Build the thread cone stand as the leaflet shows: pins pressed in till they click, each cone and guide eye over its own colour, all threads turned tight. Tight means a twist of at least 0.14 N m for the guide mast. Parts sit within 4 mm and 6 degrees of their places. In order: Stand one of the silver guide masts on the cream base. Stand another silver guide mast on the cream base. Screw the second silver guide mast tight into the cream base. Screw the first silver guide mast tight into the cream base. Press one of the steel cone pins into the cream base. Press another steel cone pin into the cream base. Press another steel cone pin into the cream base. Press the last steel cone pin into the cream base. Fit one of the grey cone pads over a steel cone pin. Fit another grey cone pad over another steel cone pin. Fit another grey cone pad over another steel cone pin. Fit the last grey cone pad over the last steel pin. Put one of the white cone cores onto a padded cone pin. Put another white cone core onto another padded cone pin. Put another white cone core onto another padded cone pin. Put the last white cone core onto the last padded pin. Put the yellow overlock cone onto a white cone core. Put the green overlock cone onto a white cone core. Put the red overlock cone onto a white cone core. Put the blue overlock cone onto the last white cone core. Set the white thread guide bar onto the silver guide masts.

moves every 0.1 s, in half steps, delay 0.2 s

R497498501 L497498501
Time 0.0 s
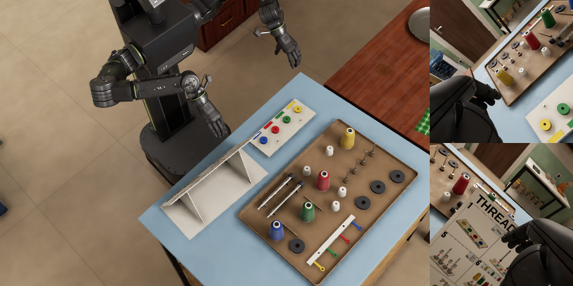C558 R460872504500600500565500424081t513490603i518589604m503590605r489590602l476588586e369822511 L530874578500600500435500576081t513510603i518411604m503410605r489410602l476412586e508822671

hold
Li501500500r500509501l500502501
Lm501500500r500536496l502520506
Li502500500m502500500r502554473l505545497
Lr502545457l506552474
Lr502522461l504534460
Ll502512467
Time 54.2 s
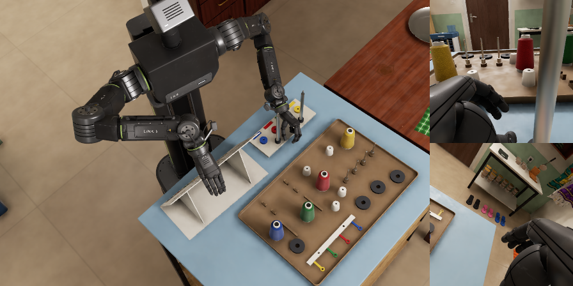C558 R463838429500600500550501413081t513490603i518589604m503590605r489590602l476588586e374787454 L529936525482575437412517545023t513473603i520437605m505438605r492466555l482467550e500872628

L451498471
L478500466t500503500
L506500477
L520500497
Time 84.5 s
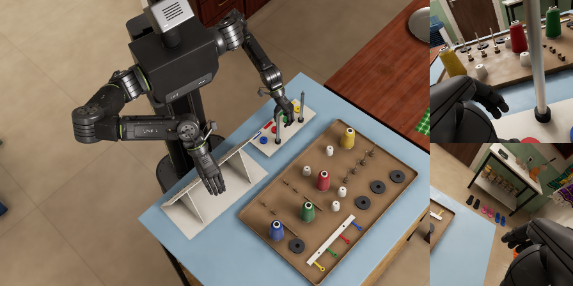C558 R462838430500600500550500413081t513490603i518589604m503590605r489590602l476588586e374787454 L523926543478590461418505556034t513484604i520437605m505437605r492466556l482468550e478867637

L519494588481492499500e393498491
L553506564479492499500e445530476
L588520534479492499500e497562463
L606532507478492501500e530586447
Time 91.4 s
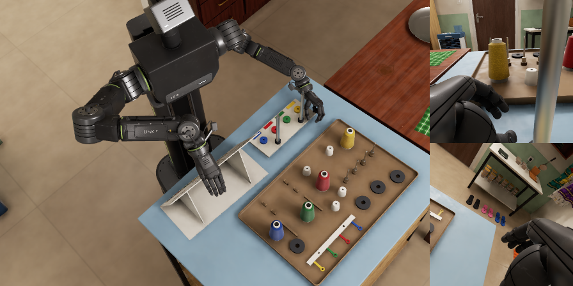C558 R462838429500600500550500413081t513490603i518589604m503590605r489590602l476588586e374787454 L555936549482575437413517545027t513477603i520437605m505437605r492466556l482468550e479885621

L452498470
L478500466
L504500478
L518500496
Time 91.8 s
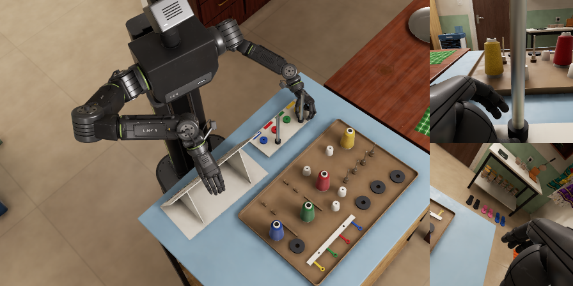C558 R462838430500600500550500413081t513490603i518589604m503590605r489590602l476588586e374787454 L546936548482575437413518545034t513484604i520437605m505437605r492466556l482468550e474884622

L521498508
L522498510
L524498509t498493499
L526498503t497490499
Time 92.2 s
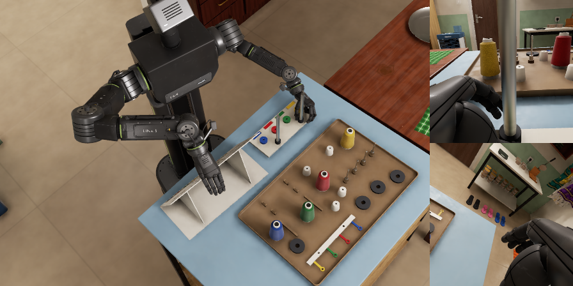C558 R462837430500600500550500413081t513490603i518589604m503590605r489590602l476588586e374787454 L548936547482575437413517545040t514490605i520437605m505437605r492466556l482468550e476885621

L527498497t497487499
L522500487t498484499
L520500480t501483499
L522500480t503482498
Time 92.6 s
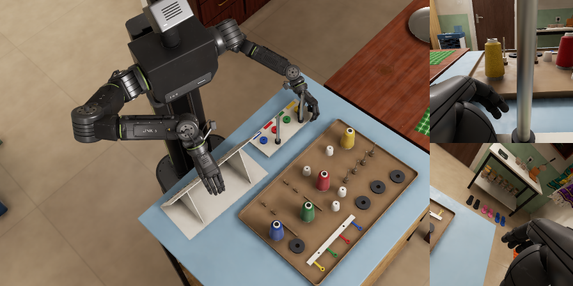C558 R462837430500600500550500413081t513490603i518589604m503590605r489590602l476588586e374787454 L552936548482575437413517545042t509492604i520437605m505437605r492466556l482468550e479885621

L528502489t505479498
L513504511t508481498
L489500536t503501500
L461498543t501508501
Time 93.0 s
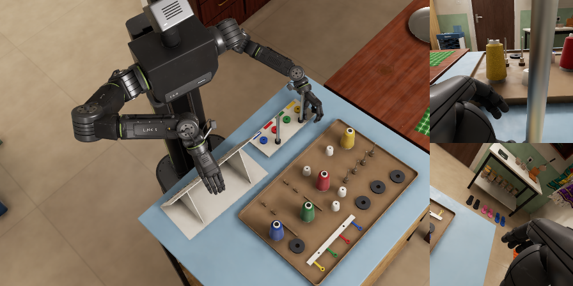C558 R462838430500600500550500413081t513490603i518589604m503590605r489590602l476588586e374787454 L556936546482575437413517546027t511477603i520437605m505437605r492466556l482468550e483886619

L446496531t499510502
L457498514
hold
Lt500501500
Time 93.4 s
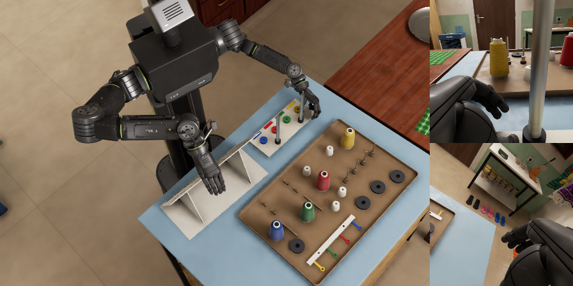C558 R462837430500600500550500413081t513490603i518589604m503590605r489590602l476588586e374787454 L550936552482575436413518545032t513482604i520437605m505437605r492466556l482468550e475884622

hold
hold
L482498485
L470498470
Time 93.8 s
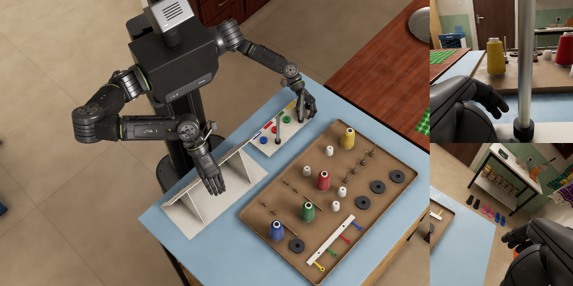C558 R462838430500600500550500413081t513490603i518589604m503590605r489590602l476588586e374787454 L549936552482575437413517545034t512484604i520437605m505437605r492466556l482468550e474884622

L482498468
L506498479
L518498496
L521498508
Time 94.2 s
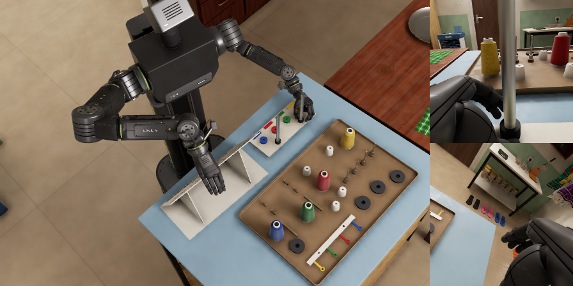C558 R462838430500600500550500413081t513490603i518589604m503590605r489590602l476588586e374787454 L546936547482575437413518545034t512484604i520437605m505437605r492466556l482468550e474885622

L521498512500498500500
L524500509t499494500
L526500503t498492499
L525500494500500500500t498489499
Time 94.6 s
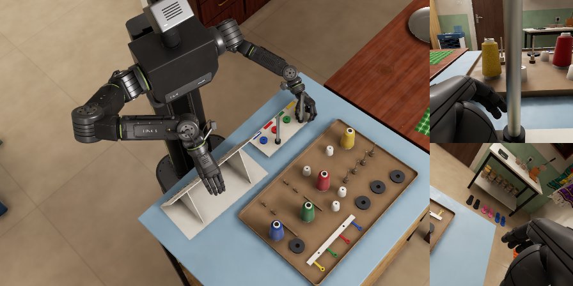C558 R462838430500600500550500413081t513490603i518589604m503590605r489590602l476588586e374787454 L549936548482575437412517545041t514491605i520437605m505437605r492466556l482468550e476885621

L522500487t498486499e525502496
L518500481t501485499e523502496
L521500482t503483499
L525502490t506482499
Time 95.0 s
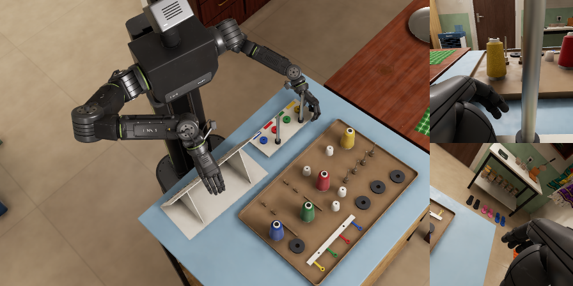C558 R462837430500600500550500413081t513490603i518589604m503590605r489590602l476588586e374787454 L553936548482575437412517545043t509493604i520437605m505437605r492466556l482468550e481885621

L512502513t506489499
L488498538t501503500
L462496541t500507501
L445496527t499508501
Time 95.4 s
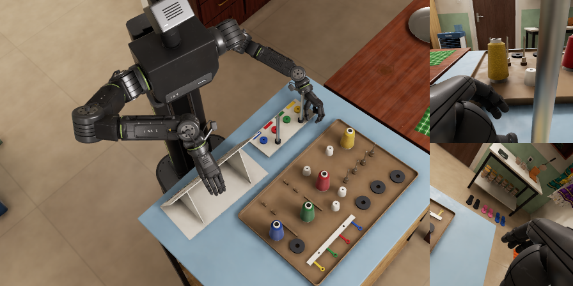C558 R462838429500600500550500413081t513490603i518589604m503590605r489590602l476588586e374787454 L556936547482575437412517545026t513476603i520437605m505437605r492466556l482468550e482885621

L440498495
L449500471t500502500
L478500466
L506500477
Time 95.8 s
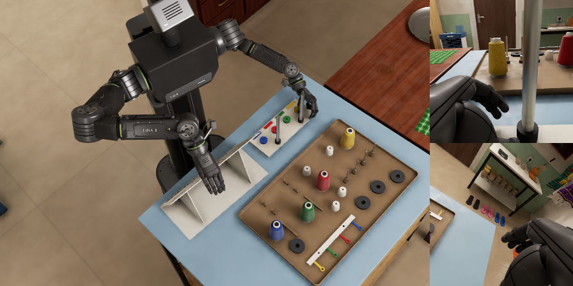C558 R462837430500600500550500413081t513490603i518589604m503590605r489590602l476588586e374787454 L548936550482575437412517545034t512483604i520437605m505437605r492466556l482468550e474884623

L521498495
L520498509
L521498512
L524498509t499494500
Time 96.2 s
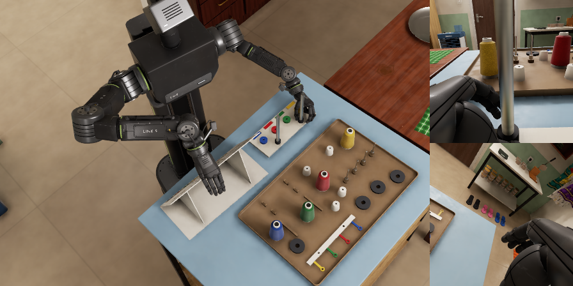C558 R462838430500600500550500413081t513490603i518589604m503590605r489590602l476588586e374787454 L548936547482575437412517545038t514488605i520437605m505437605r492466556l482468550e476885622

L526500503t498492499
L525500494t498489499
L522500487t499487499
L518500481t501486499
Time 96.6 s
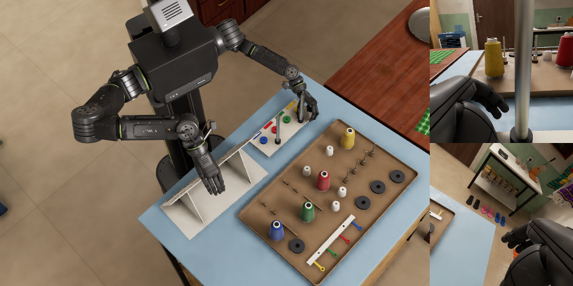C558 R462837430500600500550500413081t513490603i518589604m503590605r489590602l476588586e374787454 L551936548482575437412517545042t512492605i520437605m505437605r492466556l482468550e479885621

L521500482t503483499
L526502488t505482499
L512502513t507487499
L488498538t502502500
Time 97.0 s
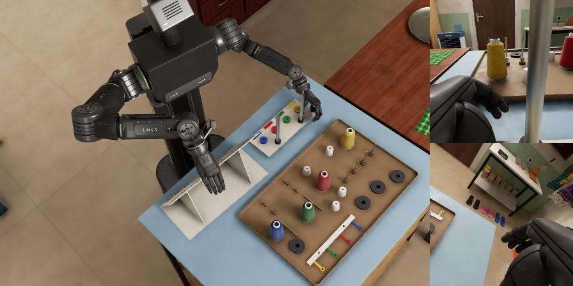C558 R462837430500600500550500413081t513490603i518589604m503590605r489590602l476588586e374787454 L555936546481575437412517545032t510482604i520437605m505437605r492466556l482468550e482886620

L461498543t500507501
L444496526t499508501
L442498496
L452498470
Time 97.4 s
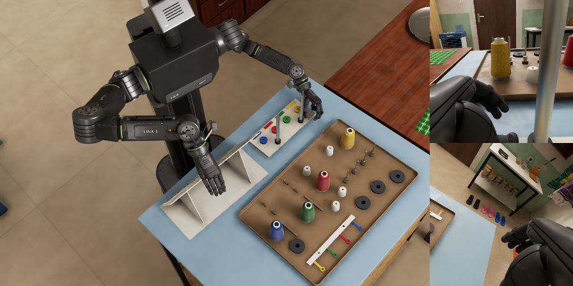C558 R462837430500600500550500413081t513490603i518589604m503590605r489590602l476588586e374787454 L553936551482575437412517545030t513480604i520437605m505437605r492466556l482468550e477884622

L478500466
L504500476
L518500496
L520498509
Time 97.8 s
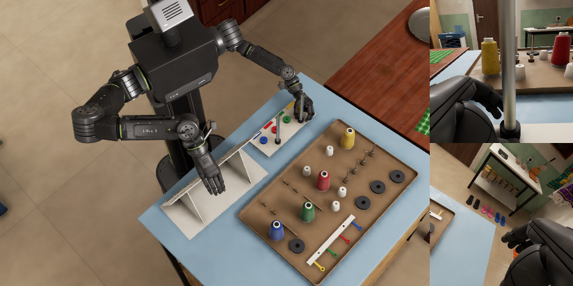C558 R462838430500600500550500413081t513490603i518589604m503590605r489590602l476588586e374787454 L546936548482575437412517545033t512483604i520437605m505437605r492466556l482468550e473884622

L523498513
L524498509t499494499
L526498503t499492499
L525498494t499490499
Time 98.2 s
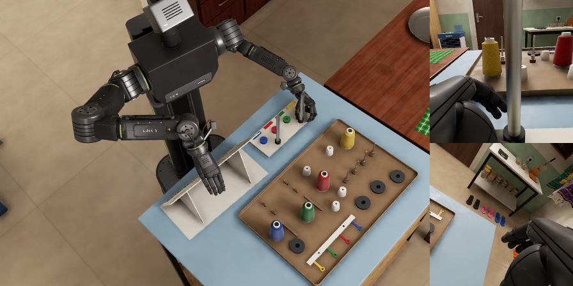C558 R462837430500600500550500413081t513490603i518589604m503590605r489590602l476588586e374787454 L549936548482575437412517545040t514490605i520437605m505437605r492466556l482468550e476885621

L522500487t499487499
L518500481t501487499
L521500482t503484499
L526502488t506482499
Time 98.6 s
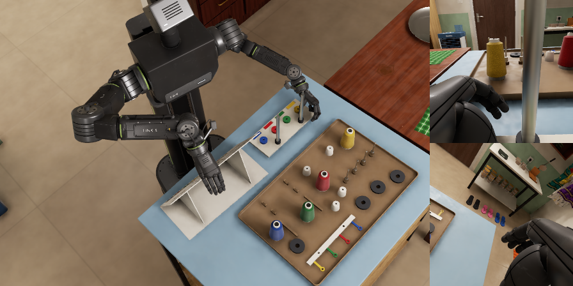C558 R462837430500600500550500413081t513490603i518589604m503590605r489590602l476588586e374787454 L553936548482575437412516545043t509493604i520437605m505437605r492466556l482468550e480885621

L512502513
L488498538t502502500
L461498543t500507501
L444498526t499508501e452484521
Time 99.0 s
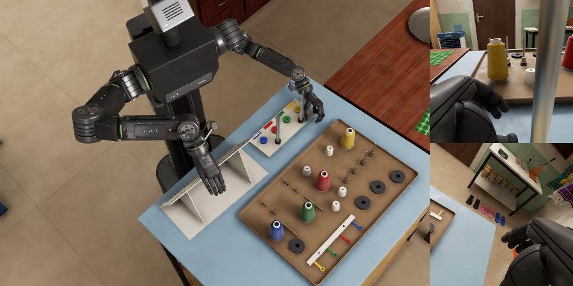C558 R462838429500600500550500413081t513490603i518589604m503590605r489590602l476588586e374787454 L556936547482575437412517545026t513476603i520437605m505437605r492466556l482468550e481886620

L442498496
L451498471
L478498466
L506500477
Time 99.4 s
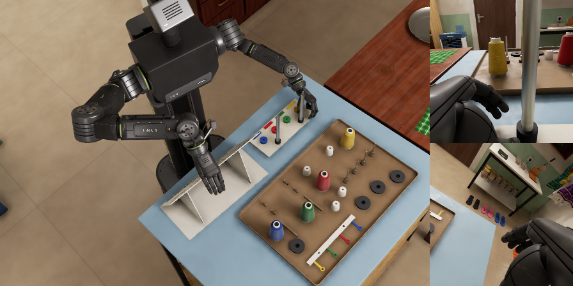C558 R462837430500600500550500413081t513490603i518589604m503590605r489590602l476588586e374787454 L548936550482575437412517545033t513483604i520437605m505437605r492466556l482468550e474884623

L519500494
L520500509
L521498512
L524498509t499494499
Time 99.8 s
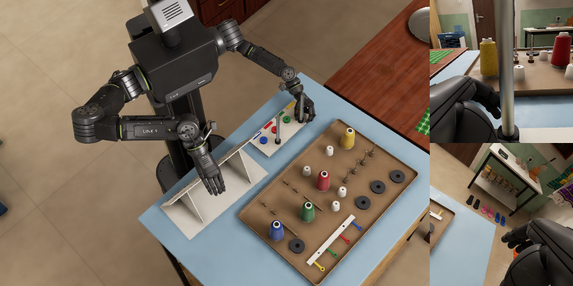C558 R462838430500600500550500413081t513490603i518589604m503590605r489590602l476588586e374787454 L548936547482575437412517545038t514488605i520437605m505437605r492466556l482468550e476884622

L526498503t498492499
L525498494t498489499
L520500486t499487499
L518500481t502486499
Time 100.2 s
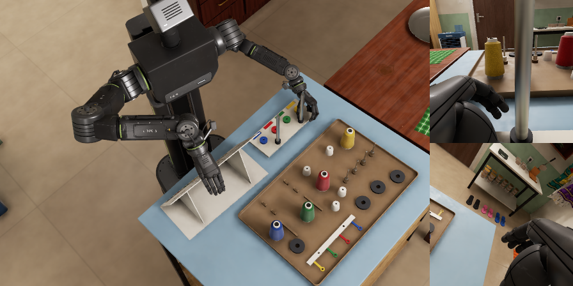C558 R462837430500600500550500413081t513490603i518589604m503590605r489590602l476588586e374787454 L551936548482575437412517545042t511491604i520437605m505437605r492466556l482468550e479885621

L521502482t504484499
L525502490t506483499
L512502515t505492500
L487498540t501503501
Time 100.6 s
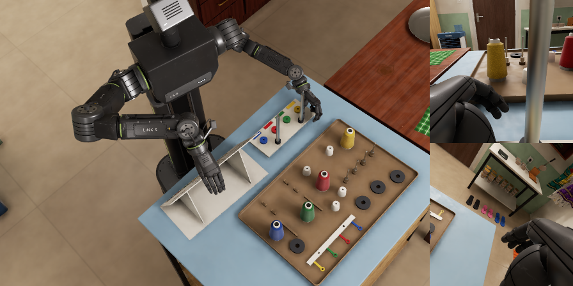C558 R462837430500600500550500413081t513490603i518589604m503590605r489590602l476588586e374787454 L555936546482575437412517545031t511481604i520437605m505437605r492466556l482468550e483886620

L461498543t500507501
L447496529
L457498512t500504500
hold
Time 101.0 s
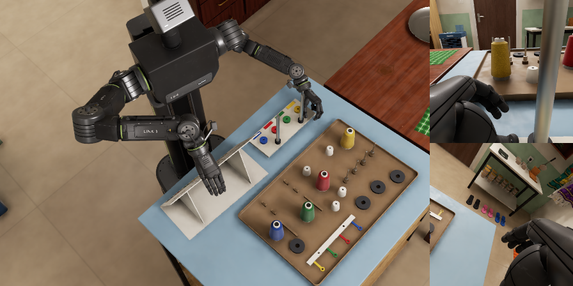C558 R462837430500600500550500413081t513490603i518589604m503590605r489590602l476588586e374787454 L553936551482575437412517545031t513481604i520437605m505437605r492466556l482468550e477884622

hold
hold
hold
L483498483
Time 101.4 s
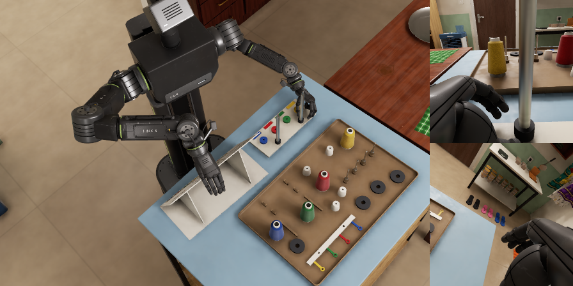C558 R462838430500600500550500413081t513490603i518589604m503590605r489590602l476588586e374787454 L549936552482575437412517545034t513484604i520437605m505437605r492466556l482468550e474884623

L469500467
L481500465
L504498476
L521498495
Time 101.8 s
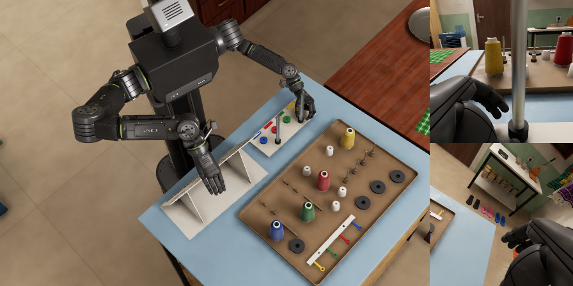C558 R462837430500600500550500413081t513490603i518589604m503590605r489590602l476588586e374787454 L546936549482575437412517545034t513484604i520437605m505437605r492466556l482468550e473884622

L523498508
L523498513
L524498511t498494500
L525500503t498491499
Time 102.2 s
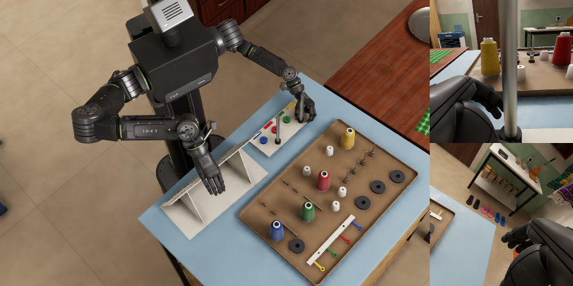C558 R462838430500600500550500413081t513490603i518589604m503590605r489590602l476588586e374787454 L548936547482575437412517545040t514490605i520437605m505437605r492466556l482468550e476885622

L524500494t498489499
L520500486t499486499
L518500481t501485499
L521500482t503483499
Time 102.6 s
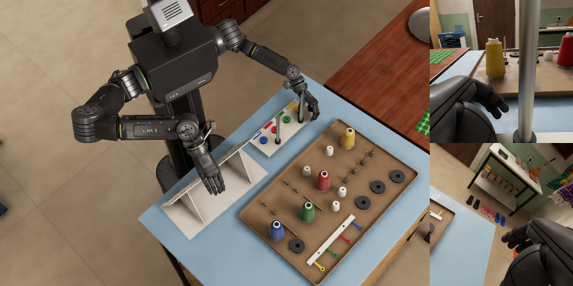C558 R462837430500600500550500413081t513490603i518589604m503590605r489590602l476588586e374787454 L552936548482575437412517545042t510492604i520437605m505437605r492466556l482468550e479885621

L526502488t506481499
L513502511t508484498
L490500539t502502500
L461498543t500508501
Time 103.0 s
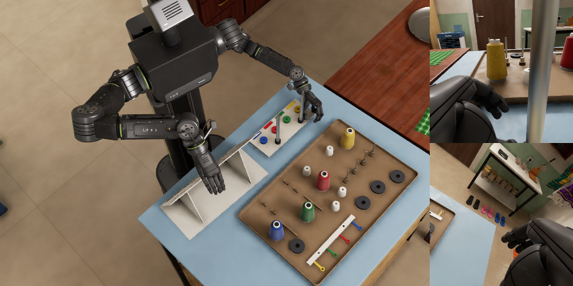C558 R462838430500600500550500413081t513490603i518589604m503590605r489590602l476588586e374787454 L556936546482575437412517545027t512477604i520437605m505437605r492466556l482468550e483886620

L443496528
L440498495
L452498470
L479500465t500501500
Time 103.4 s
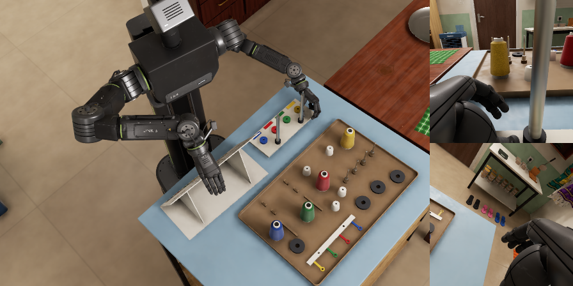C558 R462837430500600500550500413081t513490603i518589604m503590605r489590602l476588586e374787454 L550936552482575437412517545032t513482604i520437605m505437605r492466556l482468550e474884622

L506500477t500501500
L518500496
L520498509
L521498512t499496500
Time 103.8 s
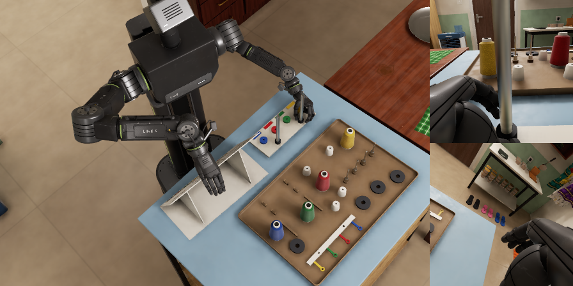C558 R462838429500600500550500413081t513490603i518589604m503590605r489590602l476588586e374787454 L546936547482575437412517545035t513485604i520437605m505437605r492466556l482468550e474885621

L524498509t498494499
L526498503t498492499
L525498494t498489499
L522500487t499487499
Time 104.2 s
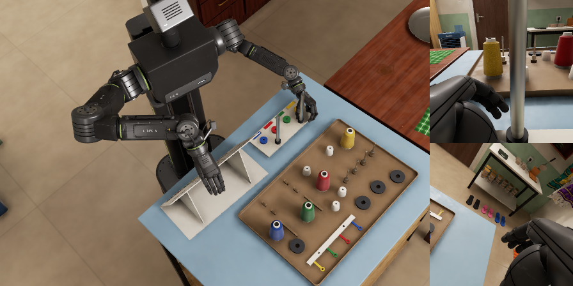C558 R462837430500600500550500413081t513490603i518589604m503590605r489590602l476588586e374787454 L550936548482575437412517545042t514492605i520437605m505437605r492466556l482468550e477885621

L518500481t501485499
L521500482t503483499
L526502488t505481499
L512502513t508485499
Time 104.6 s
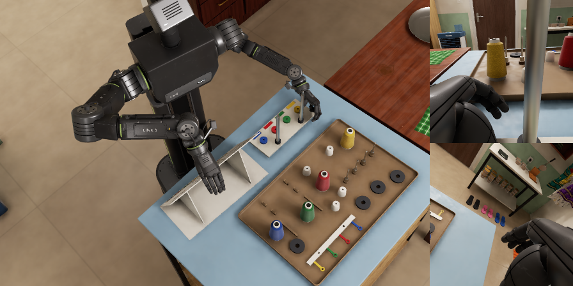C558 R462837430500600500550500413081t513490603i518589604m503590605r489590602l476588586e374787454 L554935547481575437412516545042t506492604i520437605m505437605r492466556l482468550e481886620

L490500539t502502500
L461498543t500507501
L444498526t499509501
L442498496e459490513
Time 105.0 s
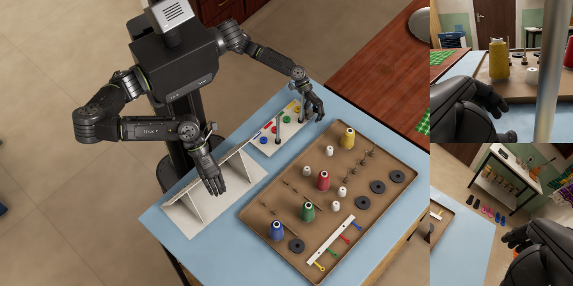C558 R462838429500600500550500413081t513490603i518589604m503590605r489590602l476588586e374787454 L555936549482575437412517545027t513477603i520437605m505437605r492466556l482468550e479885621

L451498471e475494506
L478498466
L504498476
L519500494
